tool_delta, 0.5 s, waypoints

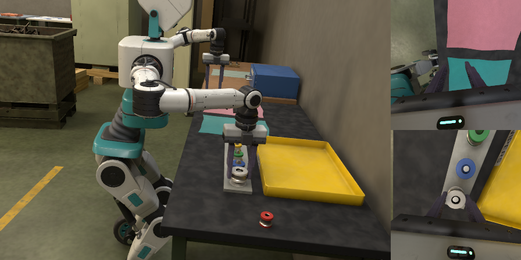R 177 522 969, 0 100 0, 100 0 7, 53. L 119 416 1679, 0 100 0, 100 0 7, 55. Base. Camera 567, 2 36 93, 100 -7 0

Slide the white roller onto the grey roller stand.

R500500513500500500490 L500500500 B500500500
